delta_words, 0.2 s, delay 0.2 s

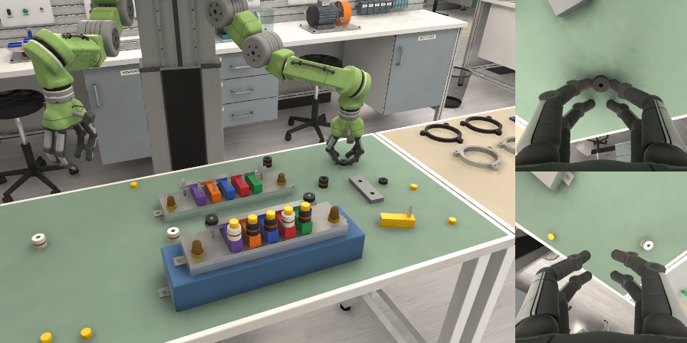R -429 517 907, 1 100 0, -44 0 -90, 29, tips 18 -22 146, 18 23 146, -18 22 146, -18 -23 146. L 261 662 1172, 2 99 14, -100 1 8, 23, tips 18 19 146, 18 -20 146, -18 -17 147, -18 16 147. Base. Camera 680, 0 52 85, 100 0 0

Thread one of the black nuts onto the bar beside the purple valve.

R right 0 open 1t500500500i500500500r500500500 L down 2 tipaway 0 open 1t500501500i500500501m500508500r500492500 B500500500
